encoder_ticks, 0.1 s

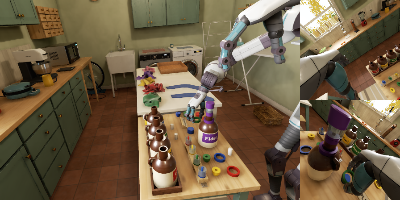R joints 52 47 -64 110 36 -59 37, 627 -124 78, -1 0 -100, 91 41 -1, 47, tips 22 23 153, 34 90 155, 9 91 155. L joints 74 58 -29 110 64 -101 33, 651 378 549, 0 0 -100, -100 0 0, 119, tips 22 14 152, 30 -130 154, 6 -130 154. Torso joints 554. Camera 925 804 664, -2 -91 -42, -100 6 -8
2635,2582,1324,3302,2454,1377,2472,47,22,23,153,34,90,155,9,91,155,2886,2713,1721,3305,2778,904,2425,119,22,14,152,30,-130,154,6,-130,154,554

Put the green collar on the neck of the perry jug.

2693,2546,1329,3253,2520,1363,2405,33,23,40,150,33,81,153,9,82,152,2886,2713,1722,3306,2778,904,2425,119,22,14,152,30,-130,154,6,-130,154,554
